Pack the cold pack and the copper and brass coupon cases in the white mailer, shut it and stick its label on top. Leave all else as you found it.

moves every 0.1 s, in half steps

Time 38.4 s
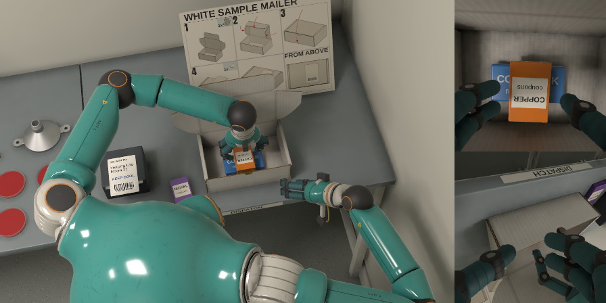C559 R517887458441561553419456461028t500477645i512522646m488522646e580850357 L487893489497598518599500516059t500539646i512462647m488462647e416820490

R478474443 L500406500
L501386502
L500422500
L499474498
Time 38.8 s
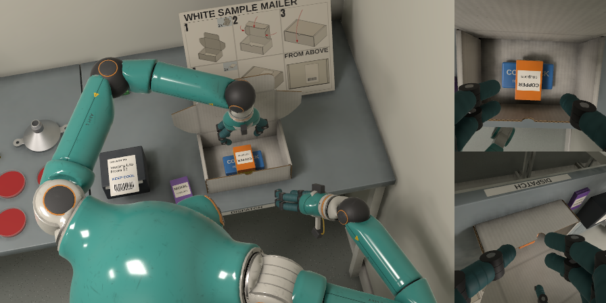C559 R515883451441561553419456461028t500477645i512522646m488522646e580845351 L487874490498598518599499516059t500539646i512462647m488462647e415809490

hold
hold
B499500501
B496499508
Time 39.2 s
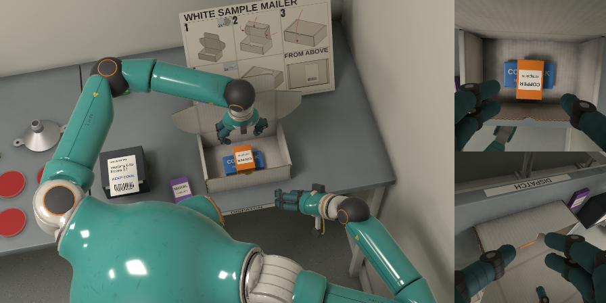C559 R515883451441561553419456460028t500477645i512522646m488522646e580845351 L487874489497598517599500517059t500539646i512462647m488462647e415809490

B490498521
B482496536
R499498496 B475495550
B470493561
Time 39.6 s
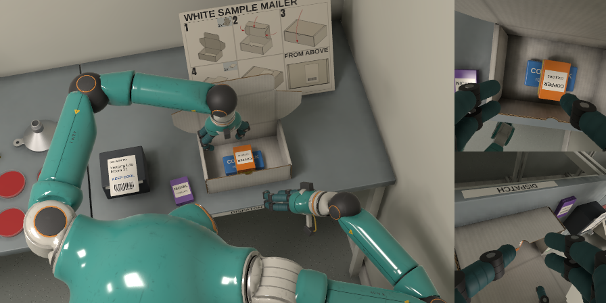C559 R505883450435561545425456451028t500477645i512522646m488522646e582845357 L473874485495598517596500529059t500539646i512462647m488462647e404809479

L500498497 B466492567
B464492571
B465492572
B466492569
